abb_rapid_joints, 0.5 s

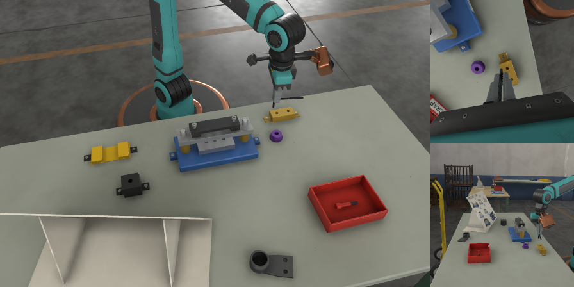R joints -21 -2 106 0 76 -50, 594 210 102, 0 0 -100, -95 31 0, 5. Base. Camera 1307 -264 810, -63 23 -74, 37 93 -3
MoveAbsJ [-21.4,-1.7,105.6,0.1,75.9,-50.5], vmax, fine, tool0;
g_MoveTo 5.3;
Set_base [0.0,0.0,0.0];

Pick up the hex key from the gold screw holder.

MoveAbsJ [-11.3,-2.1,97.9,-0.2,83.9,-37.8], vmax, fine, tool0;
g_MoveTo 0.0;
Set_base [-0.1,0.0,0.0];
